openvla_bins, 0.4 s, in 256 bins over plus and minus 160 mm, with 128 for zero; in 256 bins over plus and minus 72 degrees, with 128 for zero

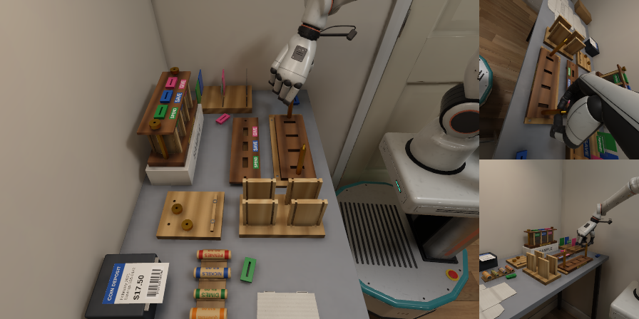R 168 -205 887, -7 46 88, -46 77 -44, 2, tips 24 48 154, 26 81 157, 9 62 103, -14 57 92, -30 56 83. Base. Camera 620, -3 -68 -73

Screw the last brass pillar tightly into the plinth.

130 127 129 130 162 165 0 128 132 126 129 124 126 128 128 125 128 128 124 128 129 125 128 128 128
